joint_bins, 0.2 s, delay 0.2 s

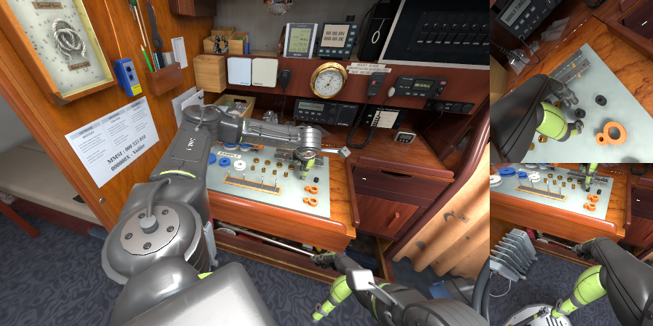R joints 23 -6 -44 119 -147 100 -145, 282 141 63, -42 30 -86, 73 67 -12, 96, tips 15 -12 123, 21 106 124, 4 106 125, -13 107 122, -28 104 102. L joints 90 65 -102 94 51 -68 81, 540 441 45, 0 0 -100, -75 -66 0, 30, tips 15 -24 124, 24 -68 126, 6 -70 125, -10 -40 67, -21 -39 60. Torso joints 352. Base. Head 59 38. Camera 65 77 533, 40 67 -62, 86 -51 0

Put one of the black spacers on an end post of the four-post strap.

128 128 128 128 128 128 128 255 128 128 128 128 128 128 128 128 128 128 128 128 128 128 128 126 128 128 127 127 130 129 50 128 122 127 128 131 127 128 132 127 128 128 126 128 128 127 128 128 128 128 128 128
